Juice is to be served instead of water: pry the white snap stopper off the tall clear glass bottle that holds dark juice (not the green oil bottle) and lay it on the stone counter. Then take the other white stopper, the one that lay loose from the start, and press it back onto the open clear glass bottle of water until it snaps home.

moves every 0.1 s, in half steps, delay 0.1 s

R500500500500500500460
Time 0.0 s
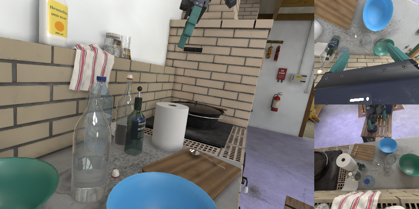C510 R515477390476596488500487401110e636409333

R499500504501496499460
R494500513500488497460
R486504530501470493500
R477506552504452487460
R471510571506434484479
R465510584509424481500
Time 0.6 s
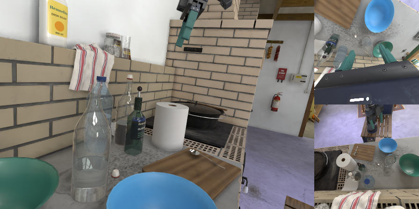C510 R514477392479597487507488401071e632409337

R462512593512416481500
R461512597513414482500
R460512598515412484500
R459512600516412485500
R457512601520412486500
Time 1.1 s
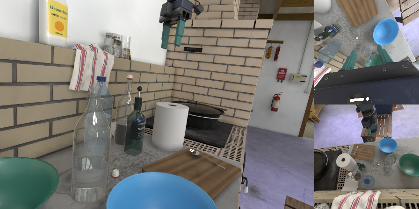C510 R506479410500599488559491419060e615411355

R456512603522412490500
R455510604524412492500
R455510604524412494500
R452510605524412497500
R452510602524412500500
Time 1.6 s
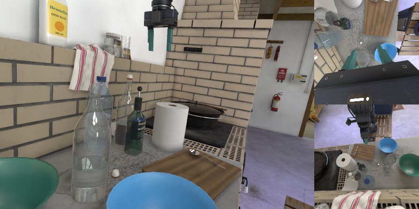C510 R498482430509599505593494464060e603416367

R449510602524412503500
R447508601523414504500
R446508602523414507500e494514546
R444508598522412512500
R444508598521412513500
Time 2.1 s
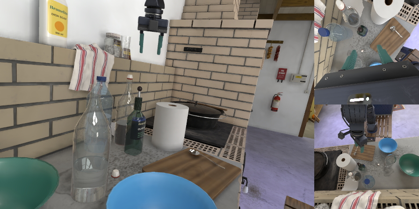C510 R489483447501598521599496514060e598419375

R444508595518412516500
R446508594517414518500
R447508589515416519500
R454504575512428516500
R465504557509444514500
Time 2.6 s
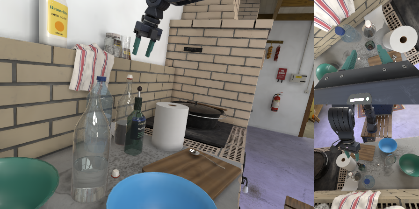C510 R478485467475593526572499570060e599422386

R478502537505464510500
hold
hold
hold
hold
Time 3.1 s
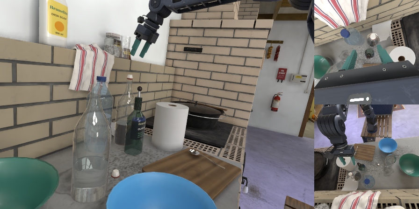C510 R473486474463590522552500585060e600425394

hold
hold
R499506504500502500500
R495514512500504500500
R489530525500510500500
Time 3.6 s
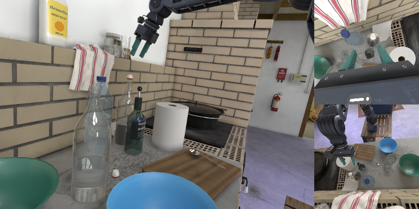C510 R473486475463590522552501586060e600425394

R481546536500514500500
R474566550500520500500
R469578558500524500500
R468582560500522500500
R470576548500516500500
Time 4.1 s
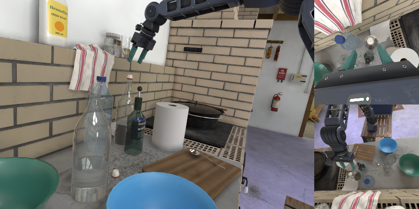C510 R469495482465590525559501580060e594429399

R475560534501510499500e469530531
R483542522
R489524512
hold
hold
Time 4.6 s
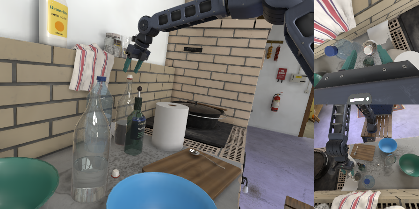C510 R465506488468590528565500576060e588435404

hold
hold
hold
hold
R500506500
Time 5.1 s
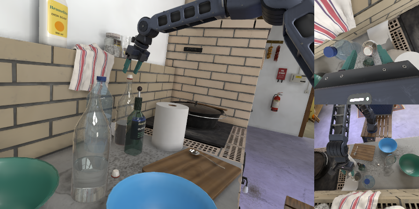C510 R465507489468590528565500576060e587435405

R499512501
R499522501
R497528503
R497528503
R497524503
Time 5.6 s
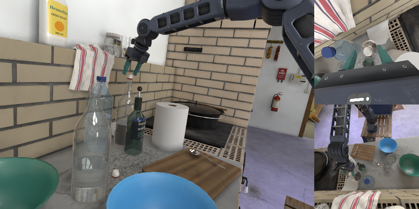C510 R464509489468590528565500576060e587436405

R499516501
R500510500
hold
R500502500500500500460
R500500500500500500460
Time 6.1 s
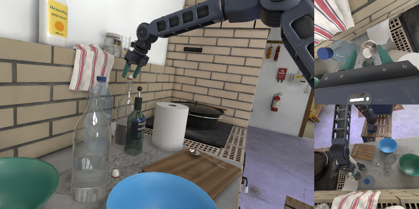C510 R464513489468590528565500576060e586436406

R500500500500500500460
hold
R500498500500500500460
hold
hold
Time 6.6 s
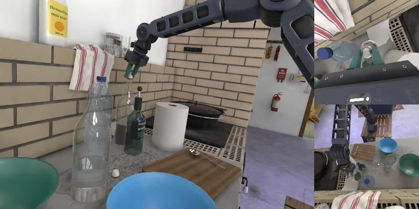C510 R464513489468590528565500576030e586437406

hold
hold
hold
hold
hold
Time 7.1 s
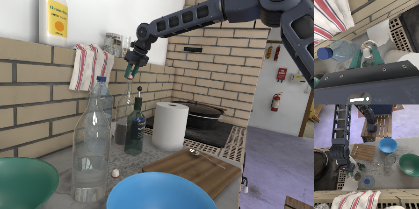C510 R464513489468590528565500576030e586437406

R501494499
R501490499
R501484499
R503480500
R501480499
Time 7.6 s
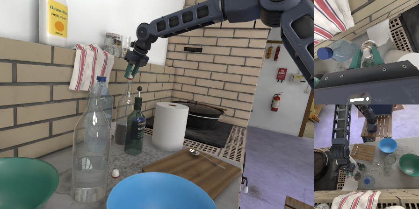C510 R464512489468590528565500576030e586436406

R500488500
R500490500
hold
hold
hold
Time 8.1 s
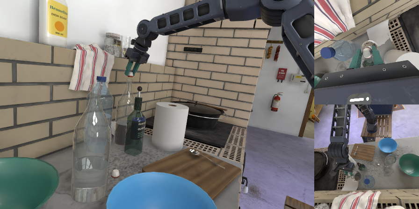C510 R464510489468590528565500576030e587436405

hold
R500490494
R499482486500498500500
R497470462500496500500
R497466435500494500500
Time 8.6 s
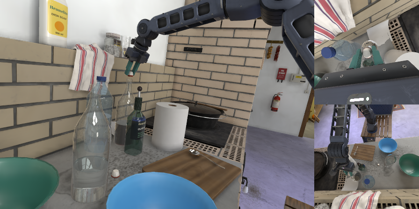C510 R464508489468590528565500576030e587436405

R495470401500492500500
R497480374500490500500
R499498357499488499500
R502518351499486499500
R509544355499486499500
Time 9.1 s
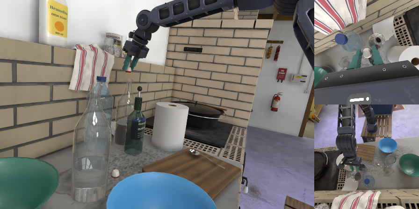C510 R464504471466590526561500579030e591429395

R514566365499486499500
R518588379499488499500
R521608393499488499500e514486475
R524622411499488499500
R526632426499486499500
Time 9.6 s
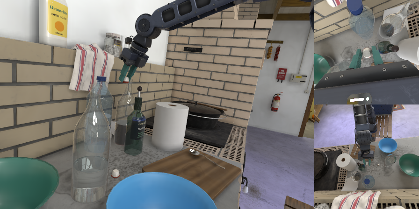C510 R466516446465591523554500584030e595423384

R525638439499486499500
R527644449499486499500
R526648459499488499500
R525650466499488499500
R523652472499486499500
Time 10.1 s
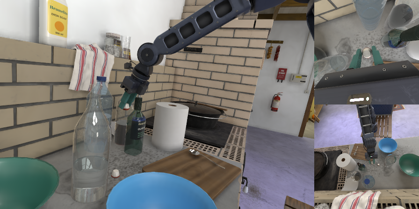C510 R470539435464591520547500588030e593424386

R523652478500486500500
R522652482500486500500
R522648485500488500500
R516636488499488499500
R512620492499490499500
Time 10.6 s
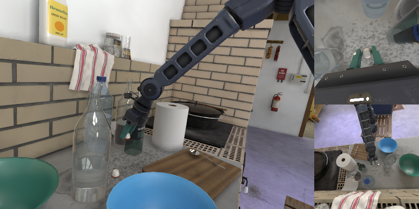C510 R475571430462591516539500592030e583431393

R508592494
R505564497500494500500
R503536497
hold
hold
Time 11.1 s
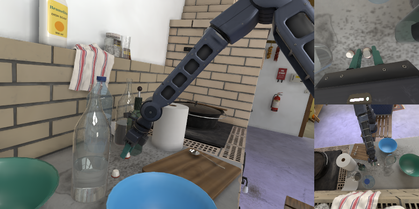C510 R476588429462592513534501594030e574438398

hold
hold
hold
hold
R501506501
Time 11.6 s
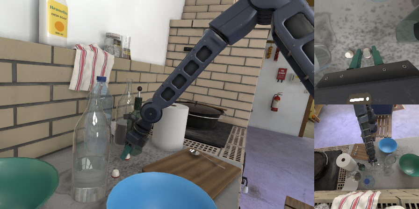C510 R476590429462592513534501594030e574438398

R501516501
R500532503
R500544503
R499544501
R501540501
